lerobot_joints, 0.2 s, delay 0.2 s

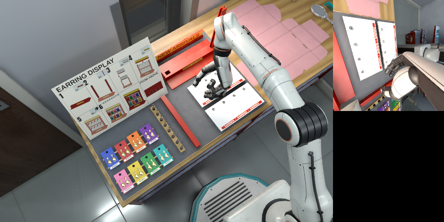R joints 11 44 62 -30 122 83, 669 -28 130, 13 64 -76, -80 -38 -46, 47, tips 21 32 177, 33 100 178, 9 100 178, -14 57 94, -30 56 84. Torso joints 514. Base. Camera 340 356 1096, 31 -19 -93, -52 -86 0
{"j1.pos": 10.8, "j2.pos": 44.3, "j3.pos": 62.3, "j4.pos": -30.3, "j5.pos": 122.4, "j6.pos": 83.3, "grip.pos": 34, "thumb_x.pos": 21.4, "thumb_y.pos": 32.2, "thumb_z.pos": 177.0, "index_x.pos": 33.3, "index_y.pos": 100.2, "index_z.pos": 178.4, "middle_x.pos": 8.8, "middle_y.pos": 100.3, "middle_z.pos": 177.9, "ring_x.pos": -13.8, "ring_y.pos": 56.8, "ring_z.pos": 93.7, "little_x.pos": -30.2, "little_y.pos": 55.6, "little_z.pos": 84.1, "t1.pos": 514.3, "forward.pos": 0.0, "left.pos": 0.0, "turn_left.pos": 0.0}

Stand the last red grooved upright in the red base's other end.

{"j1.pos": -0.6, "j2.pos": 39.0, "j3.pos": 70.6, "j4.pos": -40.1, "j5.pos": 113.0, "j6.pos": 84.8, "grip.pos": 34, "thumb_x.pos": 21.5, "thumb_y.pos": 32.2, "thumb_z.pos": 177.0, "index_x.pos": 33.3, "index_y.pos": 100.3, "index_z.pos": 178.3, "middle_x.pos": 8.8, "middle_y.pos": 100.7, "middle_z.pos": 178.0, "ring_x.pos": -13.7, "ring_y.pos": 56.5, "ring_z.pos": 93.3, "little_x.pos": -29.9, "little_y.pos": 55.6, "little_z.pos": 84.1, "t1.pos": 514.3, "forward.pos": 0.0, "left.pos": 0.0, "turn_left.pos": 0.0}
